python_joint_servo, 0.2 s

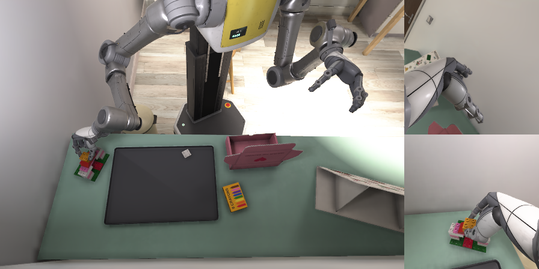R joints -34 39 21 120 1 -100 141, 200 -733 112, 34 -39 -86, -78 -62 -3, 14, tips 15 29 134, 19 70 135, 7 48 68, -11 46 60. L joints 20 -7 2 144 -162 81 -113, 525 16 440, 47 -86 -20, -88 -46 -10, 104, tips 9 10 133, 25 -112 135, 6 -113 135, -11 -113 131. Torso joints 778. Base. Camera 677 -520 943, -38 25 -89, 47 88 5
right.servo_j([-0.590, 0.672, 0.373, 2.086, 0.014, -1.742, 2.462])
right.gripper.move(0.014)
right.move_thumb(0.015, 0.029, 0.134)
right.move_index(0.019, 0.070, 0.135)
right.move_middle(0.007, 0.048, 0.068)
right.move_ring(-0.011, 0.046, 0.060)
left.servo_j([0.351, -0.118, 0.042, 2.512, -2.827, 1.422, -1.965])
left.gripper.move(0.104)
left.move_thumb(0.009, 0.010, 0.133)
left.move_index(0.025, -0.112, 0.135)
left.move_middle(0.006, -0.113, 0.135)
left.move_ring(-0.011, -0.113, 0.131)
torso.move(0.778)
base.move(0.000, 0.000, 0.000)

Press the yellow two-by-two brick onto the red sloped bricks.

right.servo_j([-0.584, 0.663, 0.358, 2.061, 0.003, -1.721, 2.466])
right.gripper.move(0.000)
right.move_thumb(0.019, 0.064, 0.121)
right.move_index(0.023, 0.037, 0.120)
left.servo_j([0.353, -0.120, 0.038, 2.510, -2.832, 1.423, -1.965])
